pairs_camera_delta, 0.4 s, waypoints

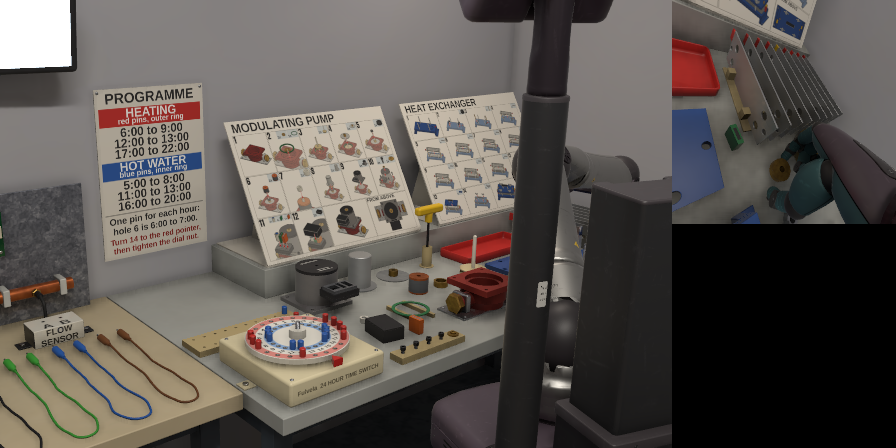R 592 64 1827, -1 96 28, 19 -27 94, 23, tips 15 21 124, 15 74 125, 6 43 74, -10 40 66, -22 39 60. Base. Camera 585, 1 -96 -28

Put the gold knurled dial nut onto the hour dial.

position x=+0 y=+0 z=+0 grip=-7 thumb thumb_x=-1 thumb_y=+1 thumb_z=+0 index index_x=+0 index_y=-2 index_z=+0 middle middle_x=+0 middle_y=+0 middle_z=+0 ring ring_x=+0 ring_y=+0 ring_z=+0 little little_x=+1 little_y=+0 little_z=+0
